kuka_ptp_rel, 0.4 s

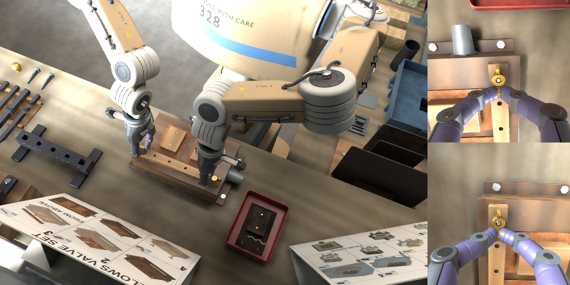R joints 110 -5 -121 78 -61 24 -13, 418 -64 111, 0 0 -100, -99 -14 0, 0, tips 0 -8 146, 0 6 146. L joints 108 9 -114 94 -67 15 3, 392 123 110, 0 0 -100, 99 14 0, 0, tips 0 8 145, 0 -6 146. Torso joints 498. Base. Camera 735 312 984, -43 -23 -87, -53 85 4

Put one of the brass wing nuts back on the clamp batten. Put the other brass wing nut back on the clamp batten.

R: PTP_REL {A1 0.19, A2 0.02, A3 0.12, A4 0.08, A5 -0.12, A6 0.12, A7 0.03}
R: SET_thumb({thumb_x 0.0, thumb_y -17.8, thumb_z 7.8})
R: SET_index({index_x 0.0, index_y 25.3, index_z 13.2})
L: PTP_REL {A1 0.15, A2 0.08, A3 0.12, A4 0.14, A5 -0.12, A6 0.10, A7 0.05}
L: SET_thumb({thumb_x 0.0, thumb_y 15.6, thumb_z 6.8})
L: SET_index({index_x 0.0, index_y -24.2, index_z 12.2})
